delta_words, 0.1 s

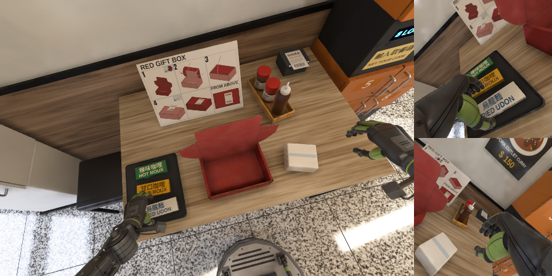R 369 537 213, -8 94 34, -21 -35 91, 32, tips 15 23 125, 21 70 125, 4 70 125, -12 70 122, -28 72 109. L -292 725 51, 0 100 -1, 26 -1 -96, 72, tips 15 -3 124, 21 -90 125, 4 -90 125, -12 -91 121, -27 -92 108. Base. Camera 796, -10 90 42, 99 11 0

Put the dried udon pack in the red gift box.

R right 0 close 1t500500500i500500500m500500500r500500500l500500500 L left 1 down 34 tipaway 0 close 1t500500500i500500501m500499500r500500500l500500500 B500500500
